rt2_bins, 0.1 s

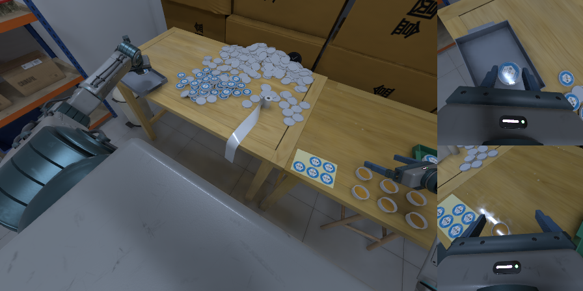R 655 -304 78, 56 54 -63, 71 -71 2, 110. L 565 814 84, 42 51 -75, 78 -63 0, 53. Camera 111 39 602, 45 29 -84, 55 -84 0

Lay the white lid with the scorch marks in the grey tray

0 128 128 128 128 128 128 0 127 136 124 129 128 129 153
